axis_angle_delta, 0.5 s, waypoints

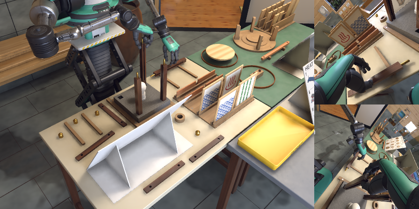R 309 60 277, 0 -1 -100, 1 100 -1, 16, tips 16 35 124, 23 66 125, 4 66 124, -10 40 66, -21 39 59. L 266 285 72, 0 0 -100, -100 0 0, 27, tips 15 -26 124, 24 -68 126, 6 -68 125, -10 -40 66, -22 -39 59. Base. Camera 1241 -667 980, -55 49 -67, 66 75 1

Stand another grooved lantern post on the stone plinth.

right position: 0.2 0.0 -0.7; rotation: 0.87 0.49 0.01 1.3; gripper: 0.2; thumb: 0.1 1.5 -0.5; index: -0.1 -0.6 -0.2; middle: 0.0 -0.6 -0.2; ring: 0.0 0.0 0.0; little: 0.0 0.0 0.0
left position: 0.0 0.0 0.0; rotation: 0.50 0.59 -0.63 0.1; gripper: 2.7; thumb: 0.0 0.0 0.0; index: 0.0 0.0 0.0; middle: 0.0 0.0 0.0; ring: 0.0 0.0 0.1; little: 0.0 0.1 0.0
